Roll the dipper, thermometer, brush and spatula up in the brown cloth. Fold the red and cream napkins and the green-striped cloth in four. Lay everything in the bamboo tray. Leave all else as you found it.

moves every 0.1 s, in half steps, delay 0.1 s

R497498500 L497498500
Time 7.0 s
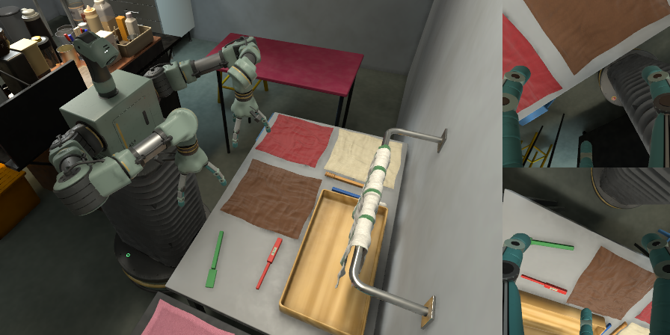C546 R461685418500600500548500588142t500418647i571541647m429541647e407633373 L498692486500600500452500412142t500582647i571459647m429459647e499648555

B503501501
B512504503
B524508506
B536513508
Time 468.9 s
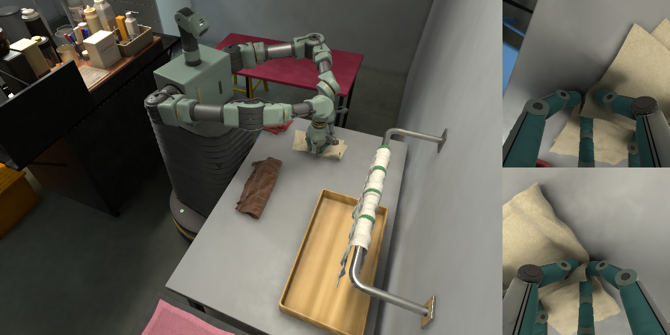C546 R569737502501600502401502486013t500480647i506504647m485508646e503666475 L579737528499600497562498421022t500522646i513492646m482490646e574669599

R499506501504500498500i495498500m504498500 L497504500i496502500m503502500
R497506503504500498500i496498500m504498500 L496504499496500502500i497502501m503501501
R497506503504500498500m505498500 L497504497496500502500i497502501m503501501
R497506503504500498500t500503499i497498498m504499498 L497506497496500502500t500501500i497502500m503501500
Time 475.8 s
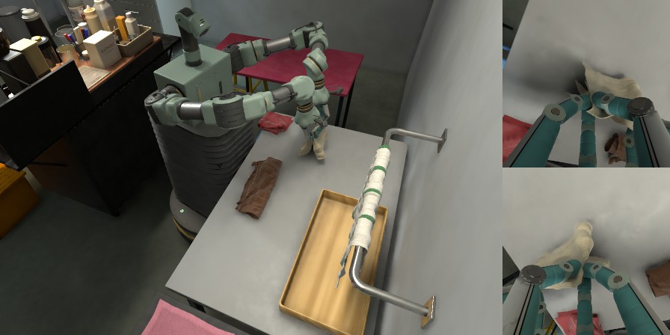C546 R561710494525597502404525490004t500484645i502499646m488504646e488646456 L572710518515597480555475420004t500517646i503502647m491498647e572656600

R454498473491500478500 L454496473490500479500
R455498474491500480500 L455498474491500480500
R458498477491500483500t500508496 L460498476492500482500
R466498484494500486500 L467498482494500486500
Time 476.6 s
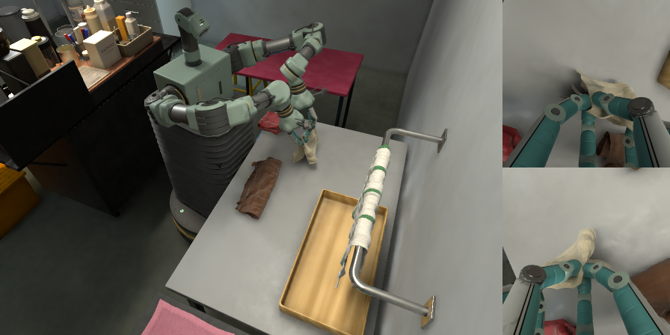C546 R551710488541591494409540487004t500484645i502499646m488504646e476642444 L562710512531591472549459423004t500517645i503502647m491498647e571654592

hold
hold
hold
hold
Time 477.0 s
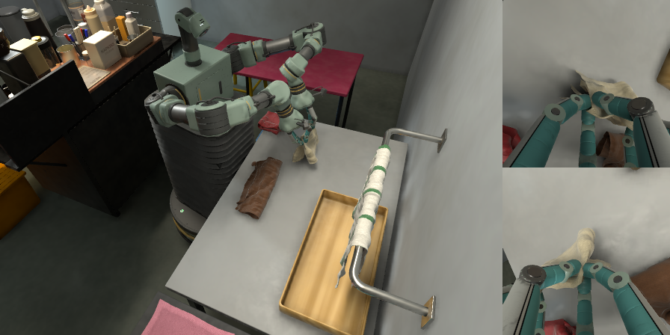C546 R551710488541591494409540487004t500484645i502499646m488504646e476642444 L562710511531591472549459423004t500517645i503502647m491498647e571654592

hold
R497496500500500497500
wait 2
R499498499500500500500 L499498499 B499500501
R498498496 L501498496 B498500501
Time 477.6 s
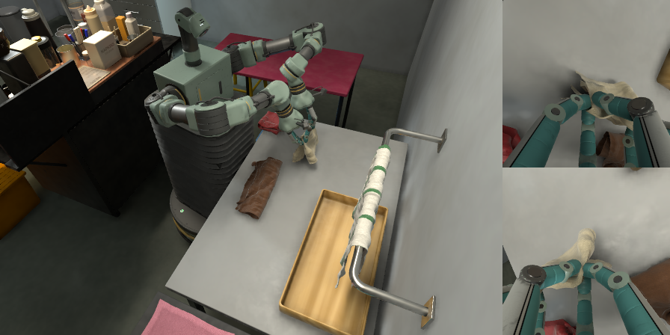C546 R551710488542591494410541487004t500484645i502499646m488504646e475642444 L562710511531591472549459423004t500517645i503502647m491498647e571654592

R501498493 L503498494501502499500 B497499502
R503498489500502500500 L504496490 B495499503
R505498486 L507496484 B493499505
R508498483 L509496481499502499500 B492499506
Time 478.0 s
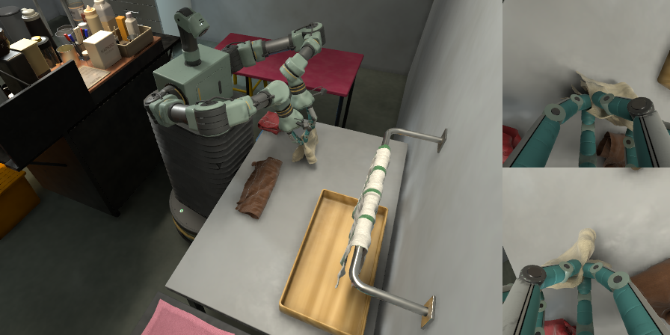C546 R550710488542591494410541487004t500484645i502499646m488504646e475643445 L562710512532591472549459423004t500517645i503502647m491498647e570654593

R509496481500502500500 L511496480499504499500 B491498506
R512498476500504500500 L515498476 B490498507
R513498471 L516498471500504500500 B489497508
R515498470499506499500 L518498470500504500500 B488497509
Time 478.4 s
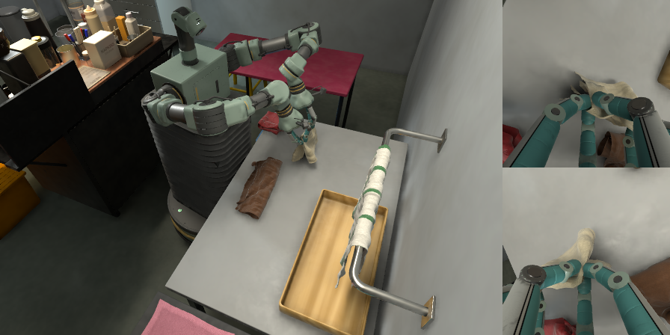C546 R550710488542591495410541486004t500484645i502499646m488504646e473643446 L561710512532591472549459423004t500517645i503502647m491498647e566655594

R516498468 L520498467500504500500 B486497510
R518496467499506499500 L522496465500506500500 B485498510
R518496467 L523496464 B485497511
R520496464500506500500 L524496463499506499500 B484497511
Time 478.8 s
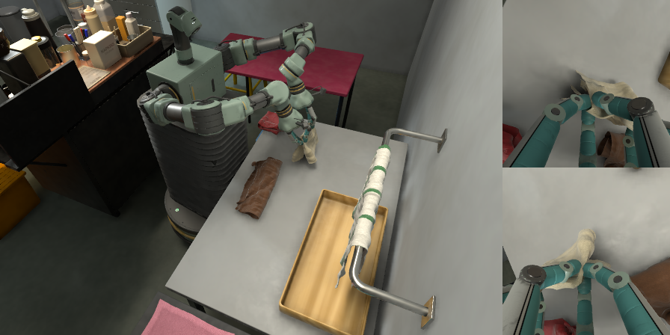C546 R550710489542591494410541486004t500484645i502499646m488504646e471644449 L561710512532591472549459423004t500517645i503502647m491498647e560655597

R522498460500506500500 L526498458499506499500 B483497512
R523498458501506499500 L526498455499506499500 B483497512
R522496460501506499500 L527496457500506500500 B483496512
R523498458500506500500 L529496455500506500500 B482496512
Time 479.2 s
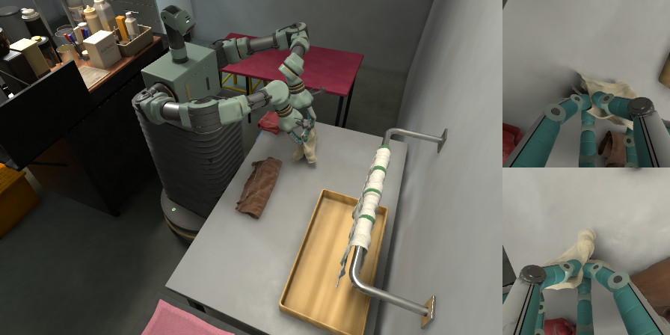C546 R550710489542591494410541486004t500484645i502499646m488504646e469645452 L561710513532591472549459423004t500517645i503502647m491498647e553656599

R523498458500506500500 L529498455500506500500 B482496513
R523496458499506499500 L529496455499506499500 B482497513
R524496460499506499500 L530496457499506499500 B482497513
R524498457499506499500 L530498457499506499500 B482497512
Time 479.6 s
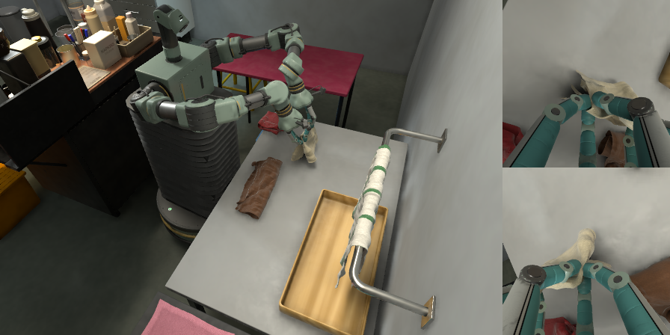C546 R550710489542591495410541486004t500484645i502499646m488504646e466647455 L561710513532591472550459423004t500517645i503502647m491498647e545657600

R523498458500506500500 L527498457500506500500 B482496512
R522498460500506500500 L527496457500506500500 B483496512
R522498460500506500500 L527496457501506499500 B483496512
R522496463500506500500 L524496460 B484497512
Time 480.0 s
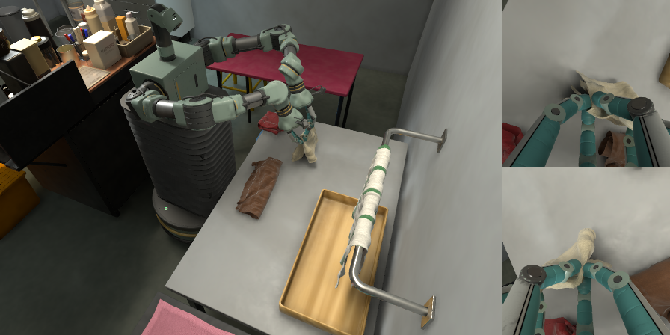C546 R550710489542591495410541486004t500484645i502499646m488504646e463649459 L561710513532591472550459423004t500517645i503502647m491498647e536658600

R520498464 L524498463499504499500 B485497511
R518496467499504499500 L522498465499504499500 B486497510
R516498468499504499500 L523498467499506499500 B486497509
R516498468499506499500 L519498468 B487498509
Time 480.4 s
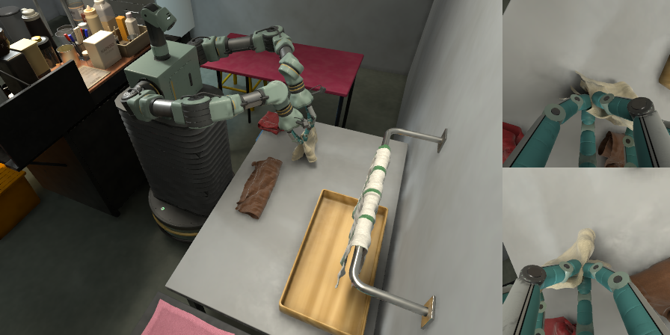C546 R550710490542591495410541486004t500484645i502499646m488504646e462650463 L561710513532591472550459424004t500517645i503502647m491498647e529659599

R515496473 L518496473 B489498508
R514496477500504500500 L516496474500504500500 B490498507
R514498480 L516498477 B491498506
R509498481501502499500 L512496478500504500500 B492499506
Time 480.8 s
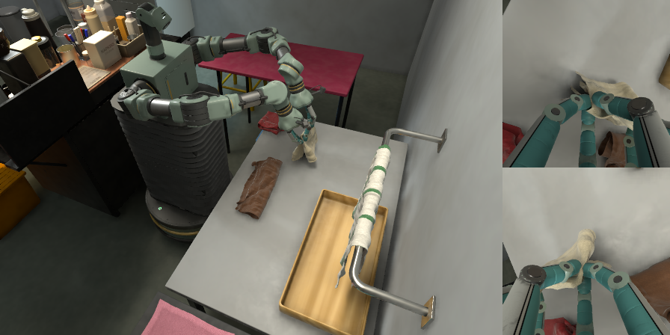C546 R550710489542591494410541486004t500484645i502499646m488504646e460651466 L561710513532590472550459424004t500517645i503502647m491498647e523659598

R507496484501502499500 L508496486 B494499505
R504496490 L507496490 B495499503
R504496493500502500500 L504498493 B496499502
R501498496 L503498494
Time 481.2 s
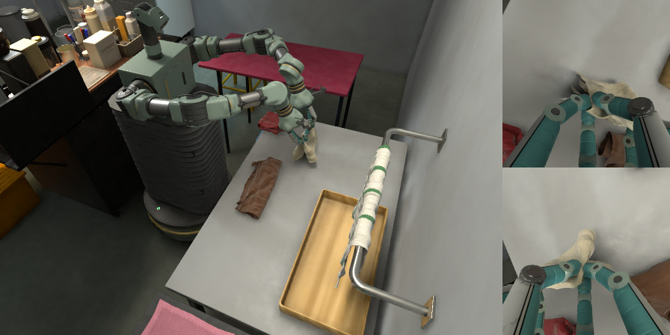C546 R551710489542591495410541486004t500484645i502499646m488504646e459652468 L561709513532591472550459423004t500517645i503502647m491498647e519660596

hold
hold
hold
hold
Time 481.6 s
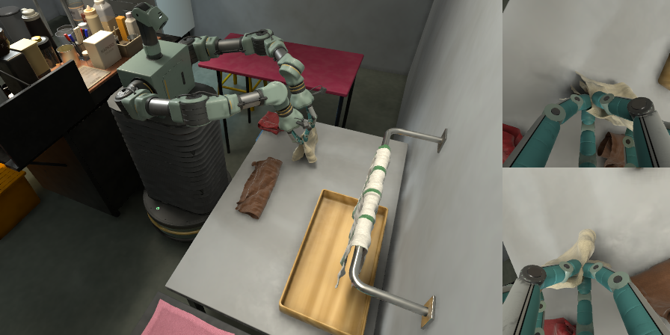C546 R551710489542591495410541486004t500484645i502499646m488504646e459652468 L562710513532591472550459424004t500517645i503502647m491498647e518660595

hold
hold
hold
R496498502498500496500 L496498502498500496500
